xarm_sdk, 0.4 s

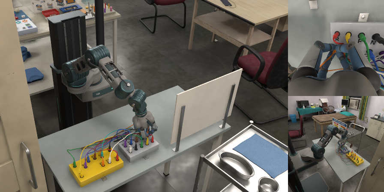R 608 4 66, 3 27 -96, -76 -62 -20, 5, tips 0 -13 156, 9 0 155, 0 10 155, -15 0 157. Base. Camera 1582 -889 1289, -60 53 -60, 63 77 5
arm.set_servo_cartesian([608.2, 3.8, 66.0, -168.4, 10.8, -48.3])
arm.set_gripper_position(25)
arm.move_thumb(0.0, -13.3, 156.3)
arm.move_index(9.3, 0.0, 154.9)
arm.move_middle(0.0, 10.4, 155.1)
arm.move_ring(-14.8, 0.0, 156.6)
base.move(0.0, 0.0, 0.0)

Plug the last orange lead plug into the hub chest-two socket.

arm.set_servo_cartesian([608.0, 4.1, 79.2, -168.6, 10.1, -48.3])
arm.set_gripper_position(249)
arm.move_thumb(0.0, -34.0, 157.1)
arm.move_index(35.6, 0.0, 157.0)
arm.move_middle(0.0, 35.2, 157.0)
arm.move_ring(-34.1, 0.0, 157.3)
base.move(-0.1, 0.0, 0.0)
